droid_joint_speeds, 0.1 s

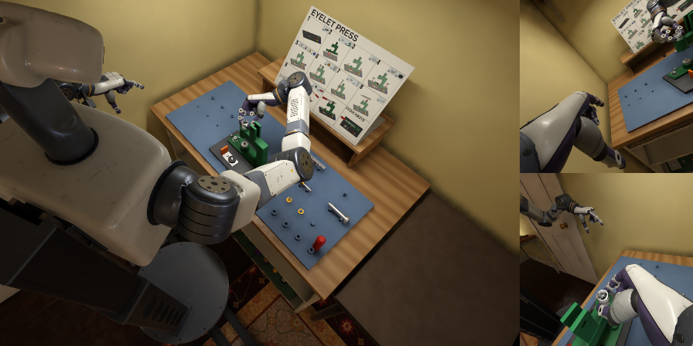R joints 53 18 -39 53 98 -104 -34, 520 -98 184, -73 16 -67, 21 98 1, 10, tips 15 30 124, 15 64 125, 6 45 62, -10 43 56, -22 42 51. L joints -30 52 21 138 50 -48 9, 420 300 221, 32 -12 -94, -88 32 -34, 71, tips 15 12 123, 15 -105 123, 6 -44 74, -10 -41 66, -22 -40 59. Torso joints 744. Base. Camera -96 -370 961, 49 16 -86, 39 -92 5

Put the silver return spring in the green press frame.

[-0.02, 0.01, 0.00, 0.05, 0.00, 0.01, 0.03, 1.00, 0.000, 0.000, 0.000, 0.000, 0.000, 0.000, 0.000, 0.000, 0.000, 0.000, 0.000, 0.000, 0.000, 0.000, 0.000, -0.01, 0.00, 0.00, 0.00, 0.00, 0.00, 0.00, 0.26, 0.000, 0.000, 0.000, 0.000, 0.000, 0.000, 0.000, 0.000, 0.000, 0.000, 0.000, 0.000, 0.000, 0.000, 0.000, 0.000, 0.000, 0.000, 0.00]
